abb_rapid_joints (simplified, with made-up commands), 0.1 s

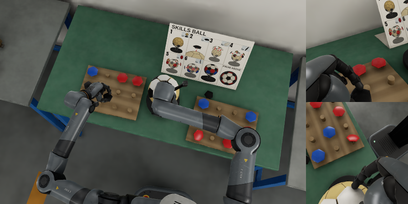R joints 94 29 -75 91 89 -94 -119, 591 52 1027, 67 11 -73, -66 -35 -66, 20, tips 16 22 123, 26 72 125, 6 45 64, -14 43 57. L joints 10 67 -8 102 80 -55 19, 587 368 908, -2 -40 -91, -100 6 0, 12, tips 16 -27 123, 25 -65 125, 6 -45 63, -14 -42 56. Torso joints 626. Base. Camera 103 66 2334, 32 5 -95, 14 -99 0
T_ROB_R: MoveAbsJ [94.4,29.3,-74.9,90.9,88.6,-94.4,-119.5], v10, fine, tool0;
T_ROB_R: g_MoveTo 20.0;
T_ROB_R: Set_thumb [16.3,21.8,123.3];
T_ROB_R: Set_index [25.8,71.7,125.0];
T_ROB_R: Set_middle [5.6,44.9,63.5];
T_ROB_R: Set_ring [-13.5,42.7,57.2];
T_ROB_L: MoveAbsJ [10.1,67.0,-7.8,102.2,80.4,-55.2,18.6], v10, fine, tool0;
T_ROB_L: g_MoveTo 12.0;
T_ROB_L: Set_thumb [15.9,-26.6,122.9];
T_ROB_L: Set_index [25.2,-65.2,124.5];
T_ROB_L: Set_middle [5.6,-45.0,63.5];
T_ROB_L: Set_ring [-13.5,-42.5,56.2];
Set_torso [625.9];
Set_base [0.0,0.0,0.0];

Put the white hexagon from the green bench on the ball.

T_ROB_R: MoveAbsJ [94.3,28.8,-75.2,90.2,88.2,-94.1,-119.7], v40, fine, tool0;
T_ROB_R: g_MoveTo 4.9;
T_ROB_R: Set_thumb [17.3,27.8,122.3];
T_ROB_R: Set_index [25.8,65.7,124.0];
T_ROB_R: Set_middle [5.6,44.8,64.3];
T_ROB_R: Set_ring [-13.4,42.8,57.1];
T_ROB_L: g_MoveTo 0.3;
T_ROB_L: Set_thumb [17.6,-33.8,121.2];
T_ROB_L: Set_index [24.7,-57.5,122.4];
T_ROB_L: Set_middle [5.6,-45.0,63.6];
T_ROB_L: Set_ring [-13.4,-42.1,56.6];
